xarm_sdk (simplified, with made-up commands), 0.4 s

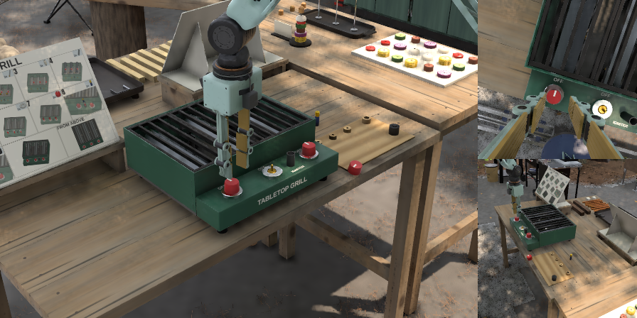R 711 322 171, 1 0 -100, 16 -99 1, 50. Base. Camera -402 1243 1043, 66 -55 -51, -65 -76 -2
arm.set_servo_cartesian([711.1, 321.8, 170.5, 179.6, -0.7, 9.5])
arm.set_gripper_position(240)
base.move(0.0, 0.0, 0.0)

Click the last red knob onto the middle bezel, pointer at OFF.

arm.set_servo_cartesian([698.6, 251.8, 199.8, 176.2, -4.0, -3.2])
base.move(0.0, 0.1, 0.0)
